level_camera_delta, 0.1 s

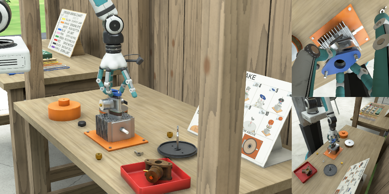R -119 462 1683, 0 100 -1, -85 0 -53, 42, tips 0 -28 146, 96 -32 142, 17 23 146, -18 23 146, -90 -29 145. Base. Camera 1395, 0 28 96, 100 0 0

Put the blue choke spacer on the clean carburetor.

R500505500500500500485t500507497i500500500m499496499r501494498l500500500 B500500500
